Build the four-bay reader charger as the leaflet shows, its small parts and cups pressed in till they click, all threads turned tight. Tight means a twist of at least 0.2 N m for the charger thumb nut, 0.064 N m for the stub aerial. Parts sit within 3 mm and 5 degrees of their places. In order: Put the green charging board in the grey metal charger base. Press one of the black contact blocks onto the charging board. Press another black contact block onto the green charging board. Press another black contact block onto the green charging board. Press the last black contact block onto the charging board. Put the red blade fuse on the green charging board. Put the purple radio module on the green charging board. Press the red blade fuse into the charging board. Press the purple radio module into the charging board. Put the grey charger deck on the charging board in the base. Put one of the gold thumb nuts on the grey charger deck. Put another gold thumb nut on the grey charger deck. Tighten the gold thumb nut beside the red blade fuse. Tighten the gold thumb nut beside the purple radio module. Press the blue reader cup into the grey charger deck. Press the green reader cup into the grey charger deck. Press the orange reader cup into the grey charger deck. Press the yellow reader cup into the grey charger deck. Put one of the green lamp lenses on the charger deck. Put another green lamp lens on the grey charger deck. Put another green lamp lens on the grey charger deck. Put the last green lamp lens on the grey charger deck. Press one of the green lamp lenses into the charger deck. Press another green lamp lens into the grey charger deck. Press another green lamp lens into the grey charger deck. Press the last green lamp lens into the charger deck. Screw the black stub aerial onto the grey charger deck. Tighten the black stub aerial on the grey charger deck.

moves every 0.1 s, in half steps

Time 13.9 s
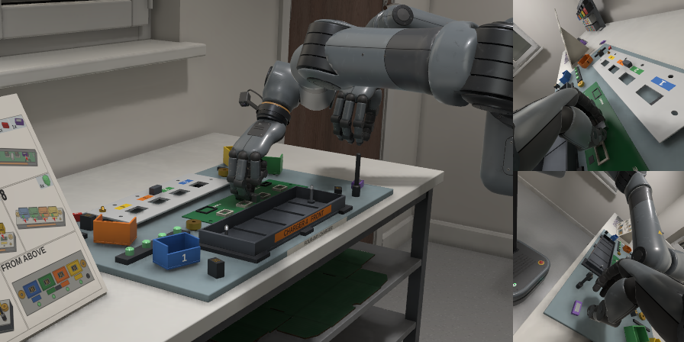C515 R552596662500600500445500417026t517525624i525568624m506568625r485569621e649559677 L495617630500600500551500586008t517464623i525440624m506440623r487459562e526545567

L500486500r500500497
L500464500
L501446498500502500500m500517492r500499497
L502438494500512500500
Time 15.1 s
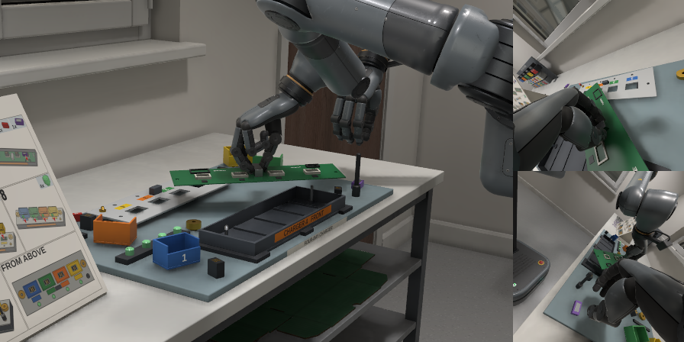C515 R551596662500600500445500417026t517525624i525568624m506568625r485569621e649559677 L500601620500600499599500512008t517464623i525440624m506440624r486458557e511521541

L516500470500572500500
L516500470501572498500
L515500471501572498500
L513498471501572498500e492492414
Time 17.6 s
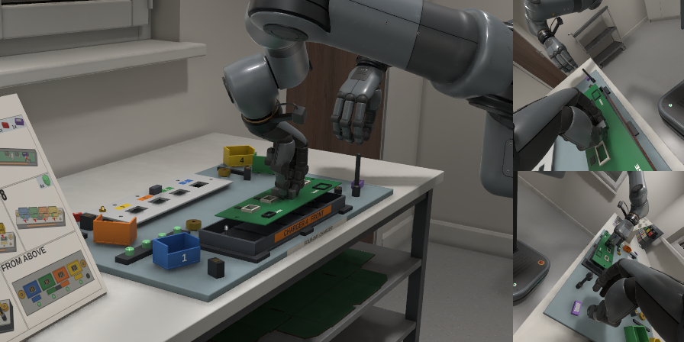C515 R551596662500600500445500417026t517525624i525568624m506568625r485569621e649559677 L512605594500600500449501414008t518464623i525440624m506440624r486458557e508519495

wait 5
L496500499500502500500t504467483
L493502495502504501500
L493502495502504501500
L493502495502506501500
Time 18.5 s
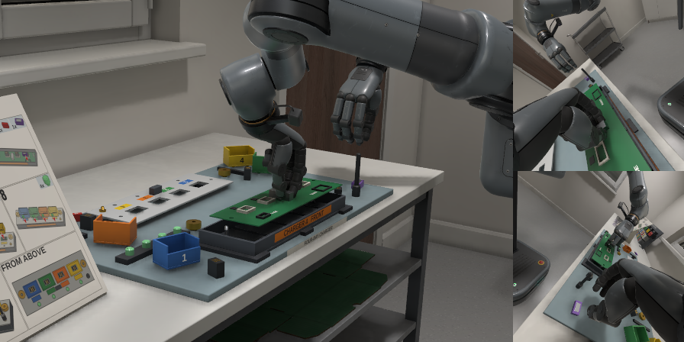C515 R551596662500600500445500417026t517525624i525568624m506568625r485569621e649559677 L511606593500600501447501415008t517464623i525440624m506440624r486458557e508520494

L493504495
L493504495500504500500
hold
hold
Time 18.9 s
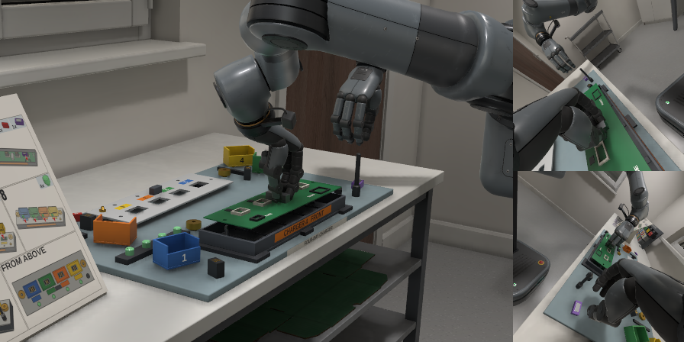C515 R551596662500600500445500417026t517525624i525568624m506568625r485569621e649559677 L510607592500600502445501417008t517464623i525440624m506440624r486458557e508522494

hold
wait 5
L501498498502498501500
L501500498502496501500
L501504498
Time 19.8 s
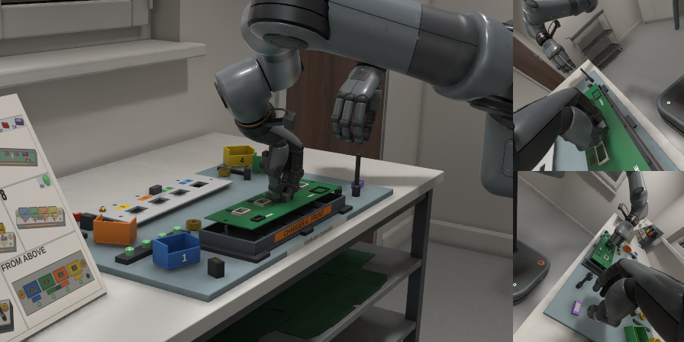C515 R551596662500600500445500417026t517525624i525568624m506568625r485569621e649559677 L510607592500600502446502416008t517464623i525440624m506440624r486458557e508522493

L500506500
L500508500
L500506500
L500506500
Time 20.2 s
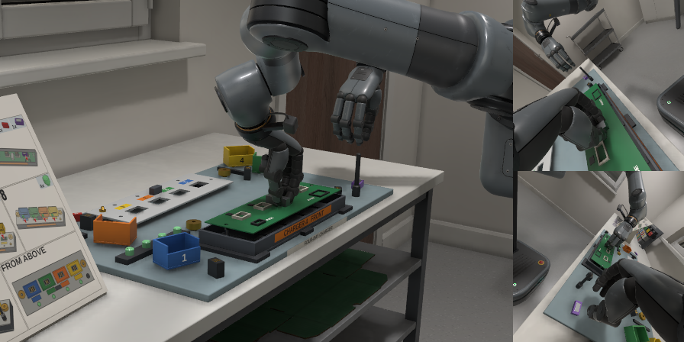C515 R551596662500600500445500417026t517525624i525568624m506568625r485569621e649559677 L510608592500600502446502416008t517464623i525440624m506440624r486458557e508522493

L500504500
hold
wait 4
L500500500
L501504498
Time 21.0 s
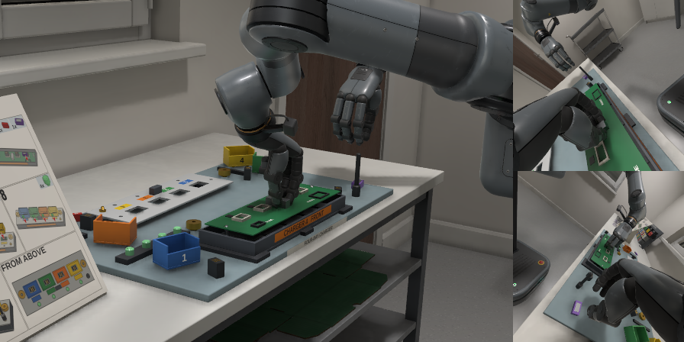C515 R551596662500600500445500417026t517525624i525568624m506568625r485569621e649559677 L510609592500600502446502416008t517464623i525440624m506440624r486458557e508523494

L498506499
hold
L498502499
L499502497
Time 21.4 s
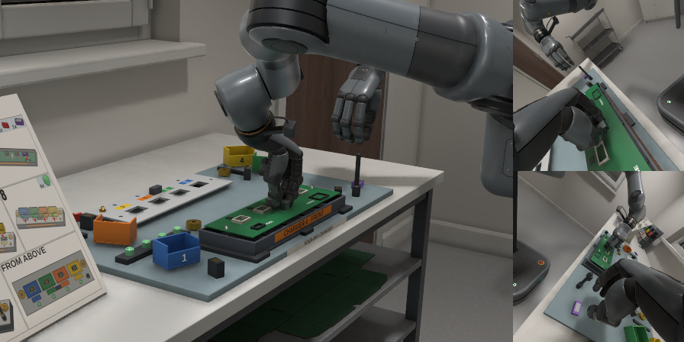C515 R552596662500600500445500417026t517525624i525568624m506568625r485569621e649559677 L510610592500600502446502416007t517464623i525440624m506440624r486458557e507523494

L499504497
L501504498
L503504499
L502506501
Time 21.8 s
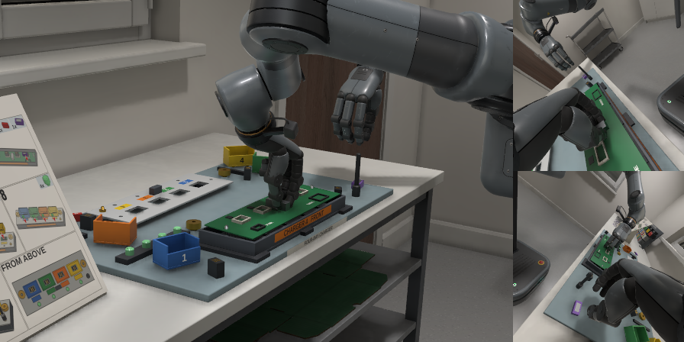C515 R552596662500600500445500417026t517525624i525568624m506568625r485569621e649559677 L510610592499600503446502416007t517464623i525440624m506440623r486458557e507523494

hold
L497504501
L497502501
L500504500
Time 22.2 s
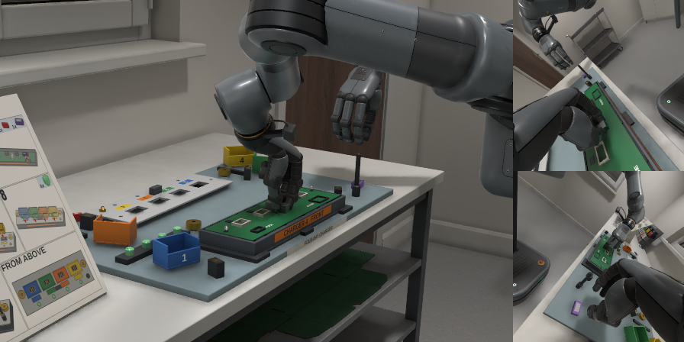C515 R552596662500600500445500417026t517525624i525568624m506568625r485569621e649559677 L510611592500600502446502416008t517464623i525440624m506440624r486458557e507524494

L501506498
L501510498
L501510498
L500510500e498500506
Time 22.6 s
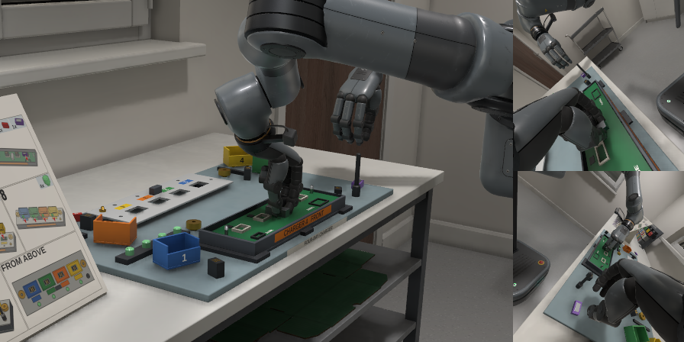C515 R551596662500600500445500417026t517525624i525568624m506568625r485569621e649559677 L510613592500600502446502416008t517464623i525440624m506440624r486458557e507525494

L500510500e498494510
L500510500e499500504
L500510500
L501510498
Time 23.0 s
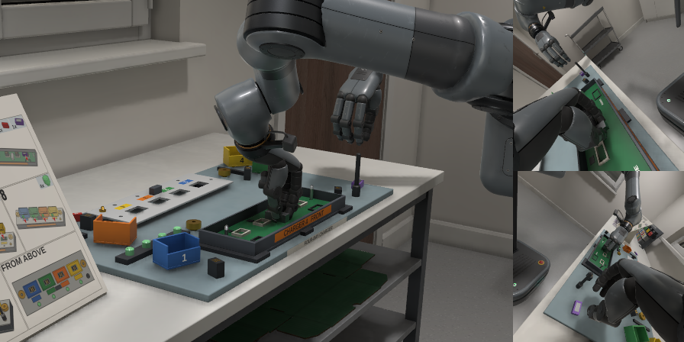C515 R552596662500600500445500417026t517525624i525568624m506568625r485569621e649559677 L510615592500600502446502416008t517464623i525440624m506440624r486458557e506525495

L499512497
L501516498
L500500500
hold
